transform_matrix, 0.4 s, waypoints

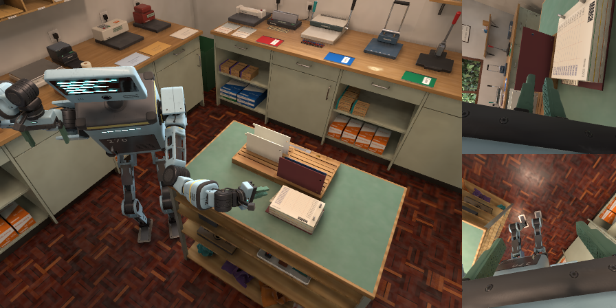R 382 -202 434, 0 0 -100, 0 -100 0, 110. L 531 597 175, -33 90 -29, 18 -25 -95, 14. Base. Camera 1313 334 1166, -72 11 -69, 15 99 0
right matrix: 1.000 0.000 -0.001 0.382 0.000 -1.000 0.000 -0.202 -0.001 0.000 -1.000 0.434; gripper: 0.110
left matrix: 0.926 0.179 -0.331 0.531 0.368 -0.245 0.897 0.597 0.079 -0.953 -0.293 0.175; gripper: 0.014
base: 0.000 0.000 0.000

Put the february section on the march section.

left matrix: 0.733 0.522 -0.436 0.426 0.629 -0.277 0.726 0.605 0.258 -0.807 -0.532 0.261
